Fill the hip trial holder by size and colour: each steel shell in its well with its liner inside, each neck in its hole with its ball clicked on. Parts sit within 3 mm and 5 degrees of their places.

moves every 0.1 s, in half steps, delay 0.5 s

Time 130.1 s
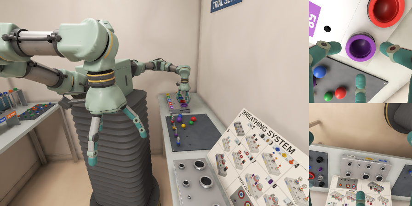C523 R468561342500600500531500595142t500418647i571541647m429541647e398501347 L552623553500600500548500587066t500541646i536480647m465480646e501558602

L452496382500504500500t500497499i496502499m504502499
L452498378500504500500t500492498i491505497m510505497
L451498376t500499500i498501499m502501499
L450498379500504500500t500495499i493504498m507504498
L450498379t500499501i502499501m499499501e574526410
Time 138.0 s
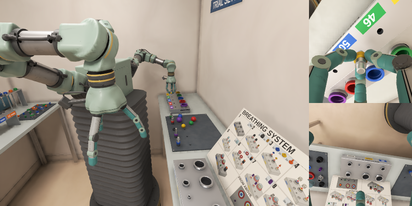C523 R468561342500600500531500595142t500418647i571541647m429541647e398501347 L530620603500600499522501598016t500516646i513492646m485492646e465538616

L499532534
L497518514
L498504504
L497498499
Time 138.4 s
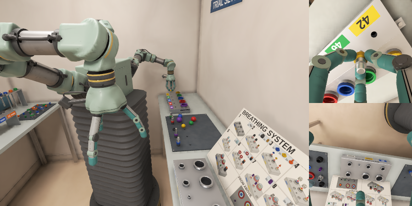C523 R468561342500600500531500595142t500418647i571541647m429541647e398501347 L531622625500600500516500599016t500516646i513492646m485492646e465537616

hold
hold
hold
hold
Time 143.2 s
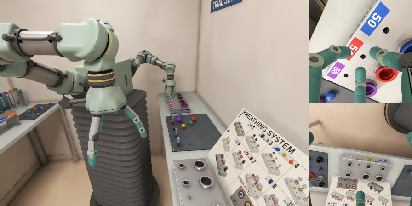C523 R468561342500600500531500595142t500418647i571541647m429541647e398501347 L527621575500600501538499593033t500524647i521488646m479488646e471540615

L488496377499512498500e607562436
L488498381497510499500e604556426
L489498389500510500500e602546419
L489498410500508500500
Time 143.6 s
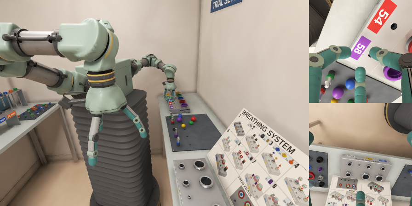C523 R468561342500600500531500595142t500418647i571541647m429541647e398501347 L525621553500600500545500589033t500524647i521488646m479488646e484549611

L492496432500506500500
L494498463
hold
L497498499
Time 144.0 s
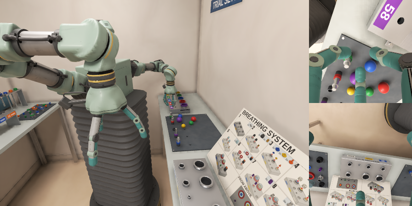C523 R468561342500600500531500595142t500418647i571541647m429541647e398501347 L523621531500600500551500586033t500524647i521488646m479488646e503560601

hold
hold
L498498501500502500500
hold
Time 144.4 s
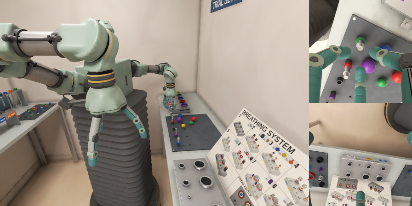C523 R468561342500600500531500595142t500418647i571541647m429541647e398501347 L522621519500600500554500584033t500524647i521488646m479488646e515566589

L498506501
L498522501
L498540501
L500554500
L501560502
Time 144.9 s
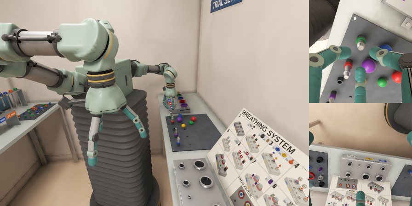C523 R468561342500600500531500595142t500418647i571541647m429541647e398501347 L522620519500600500554500584033t500524647i521488646m479488646e516566589

L500556500
L498544501
L498532501
L498520501
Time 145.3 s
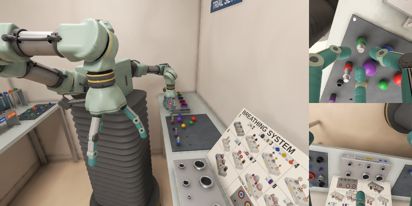C523 R468561342500600500531500595142t500418647i571541647m429541647e398501347 L522624519500600500555500584033t500524647i521488646m479488646e515568589

hold
L498502501
hold
hold
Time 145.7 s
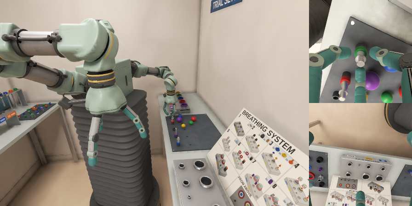C523 R468561342500600500531500595142t500418647i571541647m429541647e398501347 L522635519500600500555500584033t500524647i521488646m479488646e514573588

hold
hold
L498498504
hold
hold
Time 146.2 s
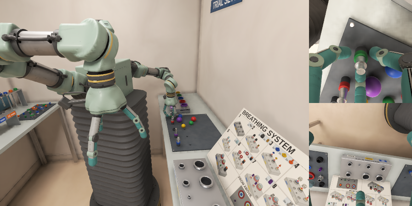C523 R468561342500600500531500595142t500418647i571541647m429541647e398501347 L522637519500600500555500584033t500524647i521488646m479488646e513574588

hold
Lt500496500i497502500m503502500
Lt500495500i496502500m504502500
Lt500495500i496502500m504502500
Lt500495500i496502500m504502500
Lt500495500i496502500m504502500
Lt500495500i496503500m504502500
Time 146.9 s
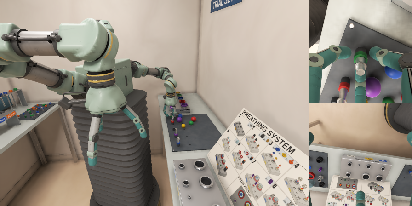C523 R468561342500600500531500595142t500418647i571541647m429541647e398501347 L522637519500600500555500584033t500524647i521488646m479488646e513574589

Lt500500499i496503500m500501500
Lt500497498i496503498m504503498
Lt500491495i489506493m512507493
Lt500488495i487507492m515508492
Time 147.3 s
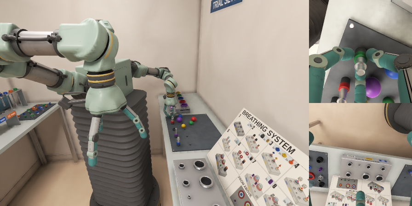C523 R468561342500600500531500595142t500418647i571541647m429541647e398501347 L522637519500600500555500584022t500518647i517490647m484490647e513574589

L498496501m514507493
L498482501500498500500
L499464506m513508493
L502450523500496500500
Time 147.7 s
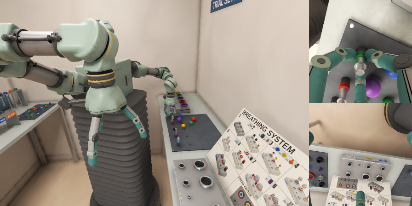C523 R468561342500600500531500595142t500418647i571541647m429541647e398501347 L522637519500600500555500584019t500517646i515492647m484491647e513574589

L504446548500494500500
L508458582500492500500
L510474610500490500500
L511488629500490500500
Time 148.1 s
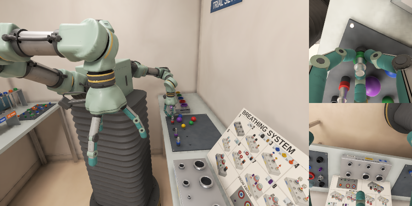C523 R468561342500600500531500595142t500418647i571541647m429541647e398501347 L522636519500600500554500584017t500515646i514492646m485491646e513574589

L513494632500490500500
L513496632500490500500
L514498629500490500500
L514498629499490498500
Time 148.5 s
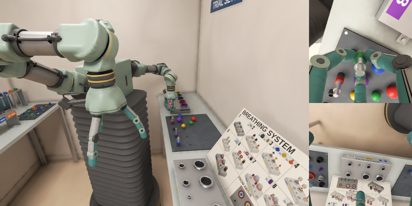C523 R468561342500600500531500595142t500418647i571541647m429541647e398501347 L523628529500600500551500586017t500515646i514492646m485491646e508567595

L514498629500490500500
L512498630502490499500
L512498630502490499500e446466513
L512498630502490499500
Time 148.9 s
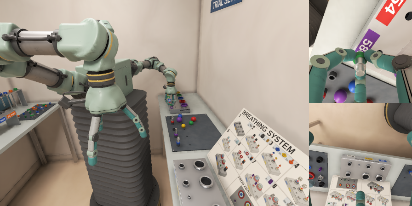C523 R468561342500600500531500595142t500418647i571541647m429541647e398501347 L526627553500600500545500589017t500515646i514492646m485491646e490554609

L514496629500490500500
L513496625500490500500
L512496616500492500500
L507498595502492499500
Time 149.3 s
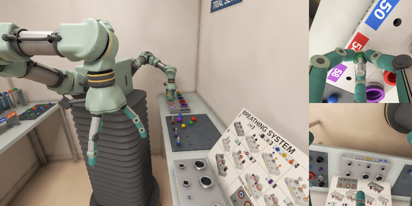C523 R468561342500600500531500595142t500418647i571541647m429541647e398501347 L528627576500600500540500592017t500515646i514492646m485491646e476543614

L506498571
L501498540
hold
hold
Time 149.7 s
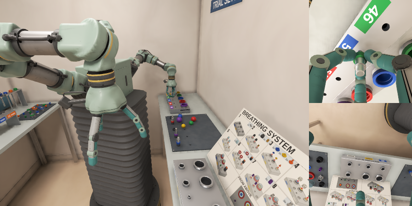C523 R468561342500600500531500595142t500418647i571541647m429541647e398501347 L531627599500600500534501594017t500515646i514492646m485491646e469539615

hold
L499496498
hold
L498500501
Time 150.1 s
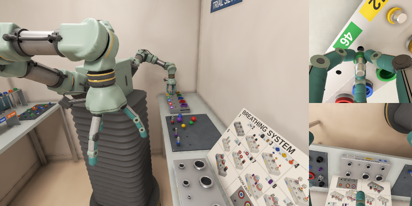C523 R468561342500600500531500595142t500418647i571541647m429541647e398501347 L532627612500600500531500595017t500515646i514492646m485491646e469538615

L498504501
L498508501
L498510501
L497512499
L497512499
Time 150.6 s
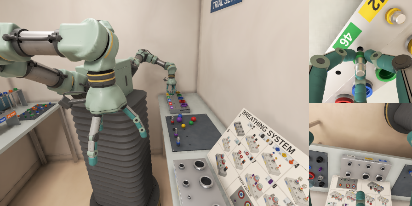C523 R468561342500600500531500595142t500418647i571541647m429541647e398501347 L532627612500600500531500595017t500515646i514492646m485491646e469538615

L497510499
L498510501
L497510499
L497510499
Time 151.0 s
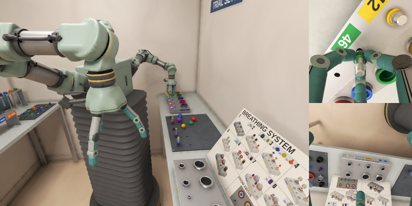C523 R468561342500600500531500595142t500418647i571541647m429541647e398501347 L532629612500600500531500595017t500515646i514492646m485491646e469538615

L497508499
hold
hold
Li488506494
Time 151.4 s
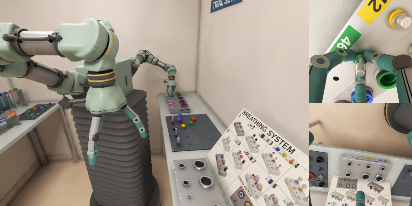C523 R468561342500600500531500595142t500418647i571541647m429541647e398501347 L532632612500600500531500595017t500515646i514492646m485491646e470539615

L499498498500502500500t500496498i495503497m506503497
L499498498500504500500t500501500i501500500m500499500
Lt500502500i501499500m498499500
L499498498500504500500t500503500i502499500m497499500
L499494498500504500500t500504500i503498500m496498500
L499476498500508500500t500507500i505497500m495497500
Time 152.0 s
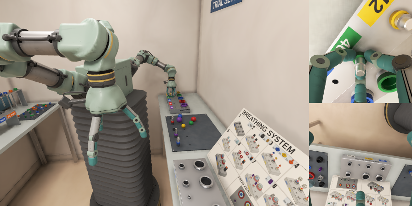C523 R468561342500600500531500595142t500418647i571541647m429541647e398501347 L532633612500600500531500595017t500515646i514492646m485491646e471540615

L497452495500510500500
L496432476500514500500e478486503
L494426449500518500500
L494444414499522498500
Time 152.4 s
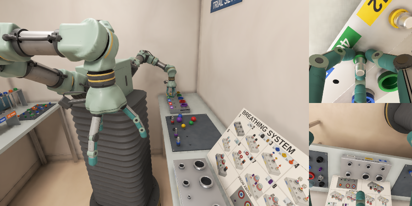C523 R468561342500600500531500595142t500418647i571541647m429541647e398501347 L532633612500600500533500594021t500518646i516491646m483490646e471540615

L493468391500524500500
L492488376498524501500
L494496372498524501500
L493498371500522500500
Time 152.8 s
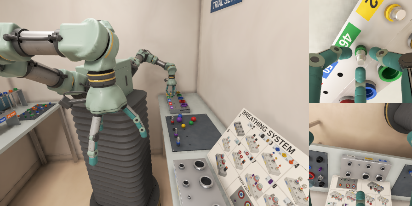C523 R468561342500600500531500595142t500418647i571541647m429541647e398501347 L532627610500600500539500592033t500524646i521488646m479488646e468538615

L492498372500522500500
L490498373500522500500
L491498375498522501500
L493498374497522499500
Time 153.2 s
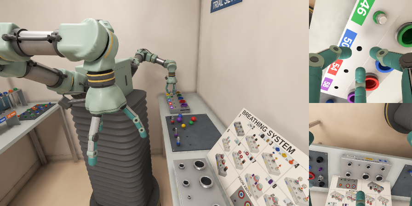C523 R468561342500600500531500595142t500418647i571541647m429541647e398501347 L531619593500600500552500586033t500525646i521488646m479487646e469537615

L493496374499524498500
L492498372500524500500
L492498372500524500500e606572432
L493498374498522501500e607564419
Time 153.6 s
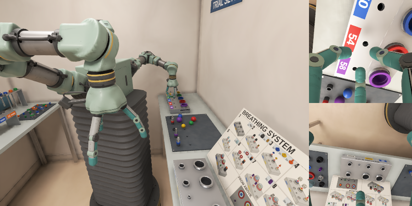C523 R468561342500600500531500595142t500418647i571541647m429541647e398501347 L531620569500600501563500577033t500525646i521488646m478487646e478544613

L493496374500522500500e607554409
L491498375500522500500e604548397
L490498373500524500500
L491498375500524500500
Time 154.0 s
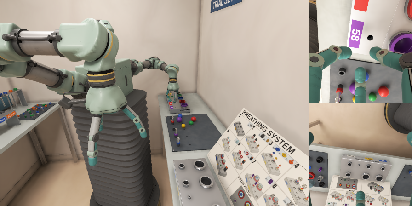C523 R468561342500600500531500595142t500418647i571541647m429541647e398501347 L530619546500600500574500567033t500525646i521488646m478487646e494556607

L493498374499524498500
L493498374499522498500
L493498374498522501500
L491496375498522501500
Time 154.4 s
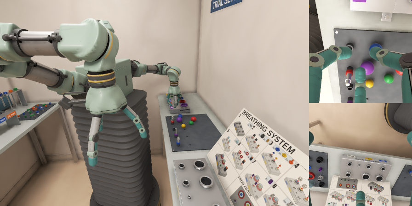C523 R468561342500600500531500595142t500418647i571541647m429541647e398501347 L529619523500600500583500556033t500525646i521488646m478487646e513567591

L492496376498524501500
L492498376499524498500
L494498375499522498500
L493498374499522498500e519482370
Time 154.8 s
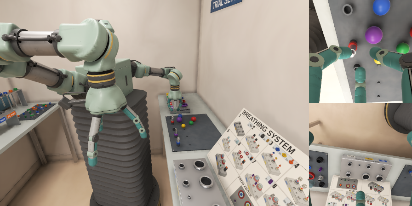C523 R468561342500600500531500595142t500418647i571541647m429541647e398501347 L528620499500600500590499543033t500525646i521488646m478487646e529572568

L492496376498522501500e511480376
L493498381498522501500e503480381
L491500389497520499500e494490390
L493502410499518498500
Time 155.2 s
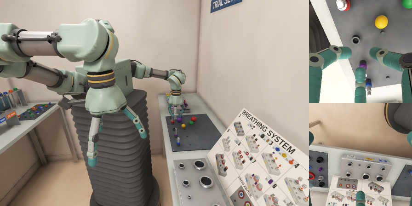C523 R468561342500600500531500595142t500418647i571541647m429541647e398501347 L527619476500600500595500530033t500525646i521488646m478487646e538573544

L493506434499514498500
L498504465
hold
L500498500
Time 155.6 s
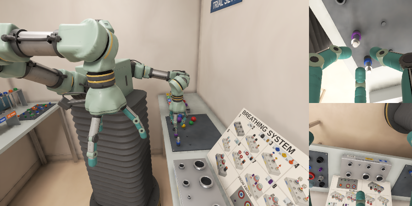C523 R468561341500600500531500595142t500418647i571541647m429541647e398501347 L526619453499600501599500516033t500525646i521488646m478487646e540570521

hold
hold
L498512501
L498530504
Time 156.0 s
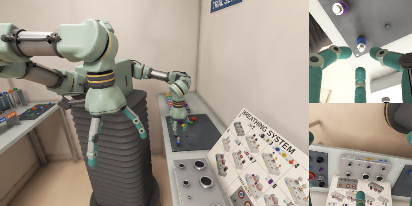C523 R468561341500600500531500595142t500418647i571541647m429541647e398501348 L525621439500600501600500507033t500525646i521488646m478487646e539569508

L498550504
L499558506
L499556503
L499550503e494520502
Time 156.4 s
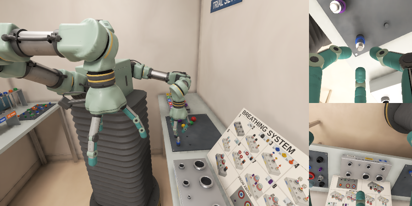C523 R468561342500600500531500595142t500418647i571541647m429541647e398501348 L525621439500600500600500507033t500525646i521488646m478487646e539569507

L497538502
L497526502
L499514503
hold
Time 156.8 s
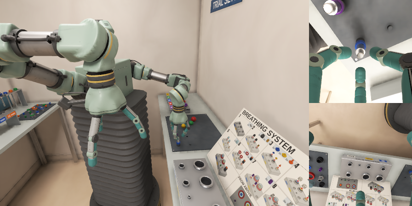C523 R468561342500600500531500595142t500418647i571541647m429541647e398501348 L525628439500600500600500507033t500525646i521488646m478487646e538574508

hold
hold
Lt500497500i497501500m503502500
Lt500496500i496502500
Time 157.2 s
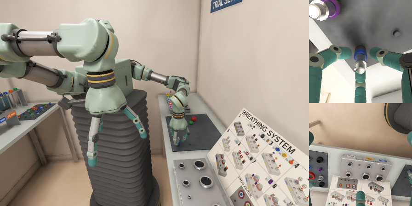C523 R468561342500600500531500595142t500418647i571541647m429541647e398501347 L525636439500600500600500507033t500525646i521488646m478487646e537577508

L497498502t500496500m503502500
Lt500496500i496502500m504502500
Lt500496500i496502500
Lt500496500i496502500m504502500
Lt500496500i496502500m504502500
